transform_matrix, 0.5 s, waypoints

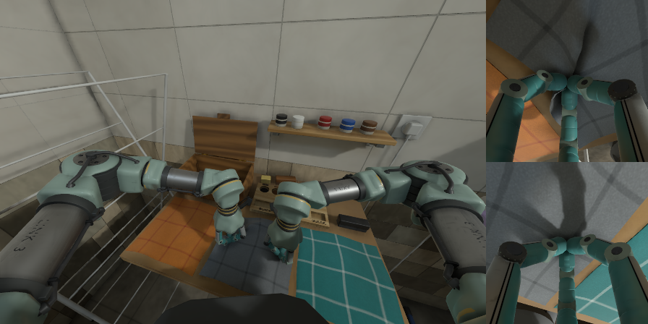R 376 -138 12, 0 0 -100, -33 -94 0, 0, tips 0 -9 143, 7 4 143, -7 4 143. L 434 20 12, 0 0 -100, -34 -94 0, 2, tips 0 9 143, 10 -4 143, -8 -1 142. Base. Head -3 33. Camera 114 -5 532, 83 -5 -55, -6 -100 0
right matrix: 0.943 -0.334 0.000 0.376 -0.334 -0.943 0.001 -0.138 0.000 0.000 -1.000 0.012; gripper: 0.000; thumb: 0.000 -0.009 0.143; index: 0.007 0.004 0.143; middle: -0.007 0.004 0.143
left matrix: 0.941 -0.338 0.002 0.434 -0.338 -0.941 -0.001 0.020 0.002 0.000 -1.000 0.012; gripper: 0.002; thumb: 0.000 0.009 0.143; index: 0.010 -0.004 0.143; middle: -0.008 -0.001 0.142
base: 0.000 0.000 0.000
head: -0.058 0.579

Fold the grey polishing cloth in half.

right matrix: 0.942 -0.335 0.000 0.376 -0.335 -0.942 0.000 -0.137 0.000 0.000 -1.000 0.010; thumb: 0.000 -0.002 0.140; index: -0.003 -0.001 0.137; middle: 0.003 -0.002 0.137
left matrix: 0.941 -0.339 0.000 0.433 -0.339 -0.941 0.000 0.018 0.000 0.000 -1.000 0.009; gripper: 0.003; thumb: 0.000 -0.005 0.135; index: -0.012 0.007 0.129; middle: 0.012 0.007 0.129
base: 0.000 0.000 -0.001
